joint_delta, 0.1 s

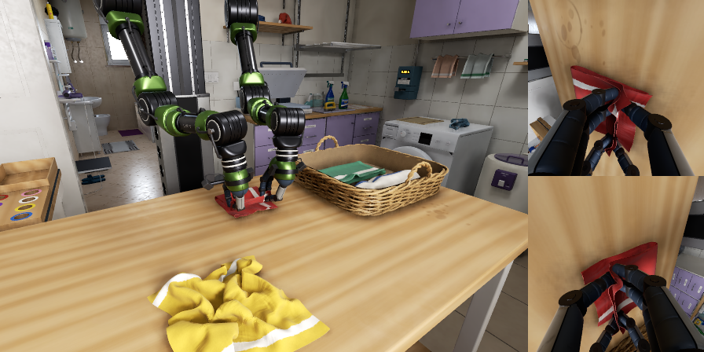R joints -13 25 70 3 -83 -159, 556 -63 911, -49 17 -86, -86 4 50, 0, tips 0 -8 146, 12 4 148, -12 3 148. L joints -16 28 65 4 -81 -162, 565 43 911, -50 -12 -86, 86 -4 -50, 0, tips 0 7 146, 12 -5 147, -12 -4 148. Torso joints 733. Base. Camera 1190 -361 1263, -79 49 -36, 53 85 0

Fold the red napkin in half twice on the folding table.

R499499503498499501501t500516492i500486493m500486493 L500500500499502500501t500483491i500512494m500516492 B500500500
